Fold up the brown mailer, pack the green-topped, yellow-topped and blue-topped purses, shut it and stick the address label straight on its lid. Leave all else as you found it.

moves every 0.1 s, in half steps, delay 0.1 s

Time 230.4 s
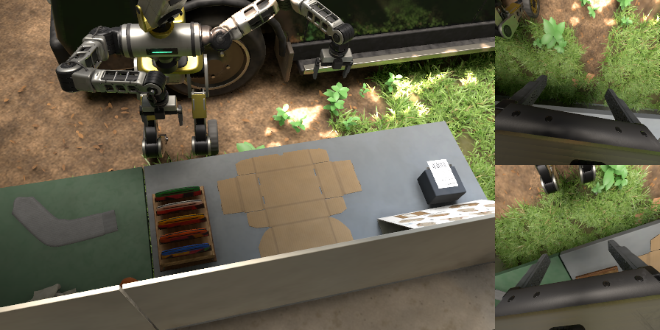C559 R437801471500600500600500509110e367758485 L593805538500600500600500509110e546755592

hold
R500494500 L500494500
R500480500e500482500 L500480500e500482500
R500466500e500464500 L500466500e500464500
R500462500e499458498 L500462500e500458500
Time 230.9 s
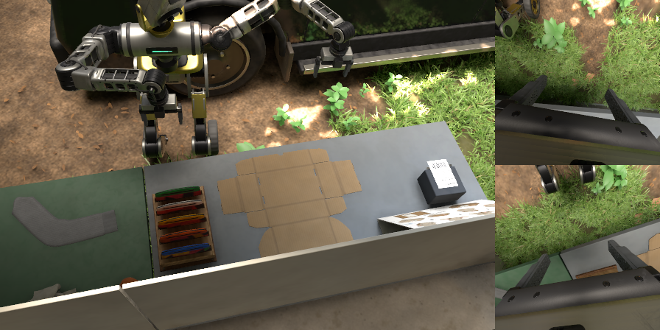C559 R437797471500600500600500509110e368756485 L593802538500600500600500509110e546753592

R500472500e499470498 L500472500e500468500
R500486500e500486500 L500486500e500484500
hold
hold
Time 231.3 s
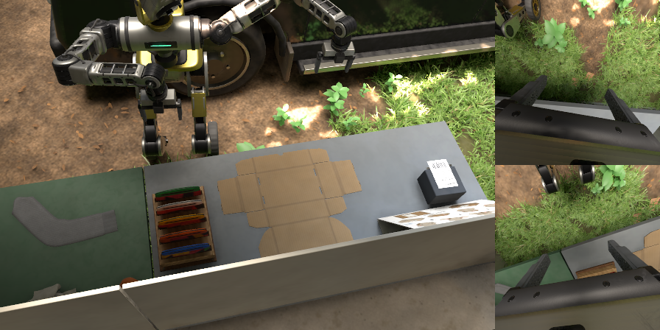C559 R437793471500600500600500509110e368750485 L593797538500600500600500509110e546746592

hold
R500500500
hold
B500500496
B500500488
B500500479
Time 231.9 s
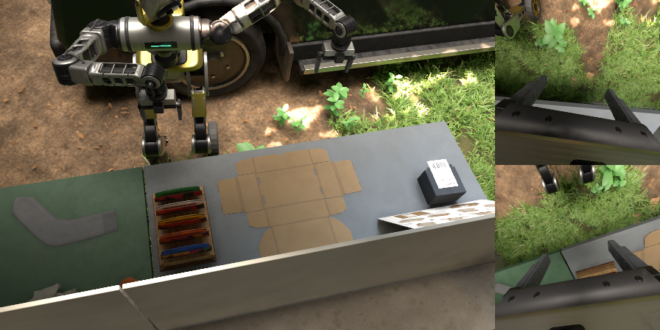C559 R436792471500600500600500508110e366750486 L593797537500600500600500508110e546746591

B500500470
R497500500 L500500497 B500500462
B500500454
B500500447
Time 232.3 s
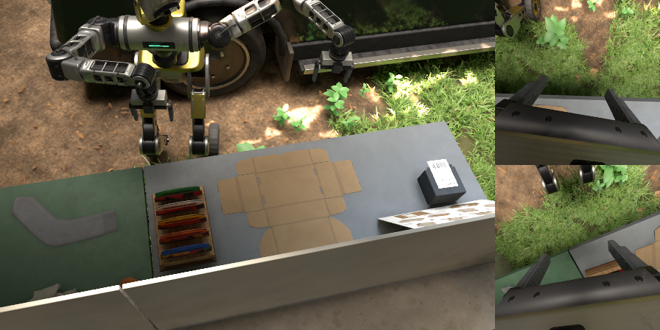C559 R428792471500600500600500500110e360750491 L590797523500600500600500500110e547746582

B500500440
L499500498 B500500434
B500500429
B500500425
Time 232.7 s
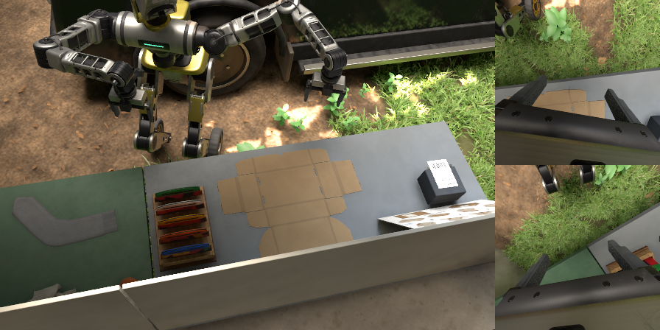C559 R410792472500600500598500482110e346750504 L579797495500600500598500482110e547746560

B500500421
B500500419
B500500418
B500500419
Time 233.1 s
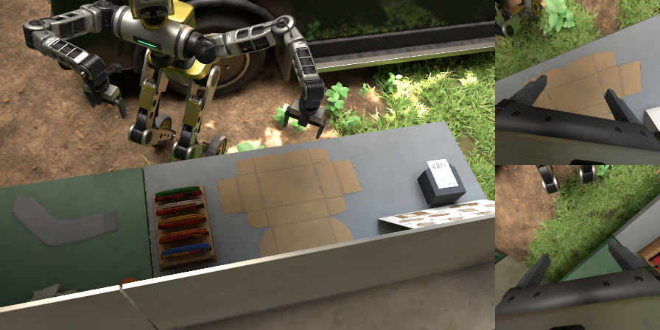C559 R384793481500600500590500457110e330750531 L553797458500600500590500457110e538746525

B500500420
B500500421
B500500424
B500500428
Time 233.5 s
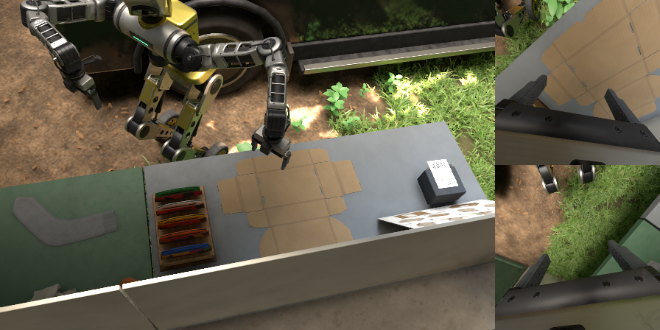C559 R364793494500600500577500436110e323750556 L522797431500600500577500436110e524746500

B500500433
B500500439
B500500445
B500500452
